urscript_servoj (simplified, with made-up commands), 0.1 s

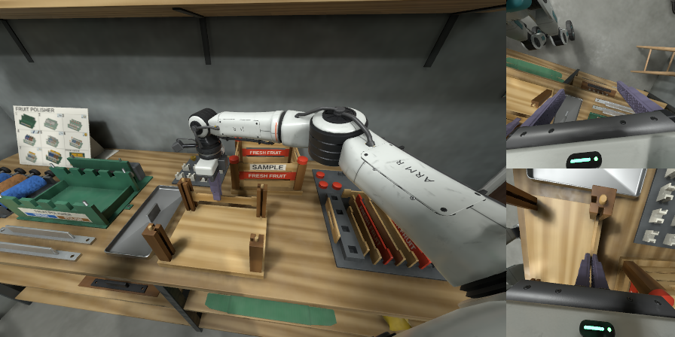R joints 96 6 -103 54 -78 84 -17, 577 -53 104, 0 0 -100, 90 -44 0, 5. L joints 148 68 -125 104 114 -105 33, 381 381 298, 0 0 -100, 0 100 0, 128. Torso joints 344. Base. Camera 152 -29 527, 75 -27 -60, -34 -94 0
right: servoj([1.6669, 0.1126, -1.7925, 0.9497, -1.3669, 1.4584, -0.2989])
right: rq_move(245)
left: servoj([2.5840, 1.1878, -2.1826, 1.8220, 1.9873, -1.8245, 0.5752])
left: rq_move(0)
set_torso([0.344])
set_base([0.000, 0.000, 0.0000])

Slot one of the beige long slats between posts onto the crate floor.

right: servoj([1.6398, 0.1077, -1.8384, 0.9501, -1.3603, 1.4003, -0.2985])
right: rq_move(255)
left: servoj([2.5858, 1.1868, -2.1816, 1.8197, 1.9890, -1.8273, 0.5746])
set_torso([0.342])
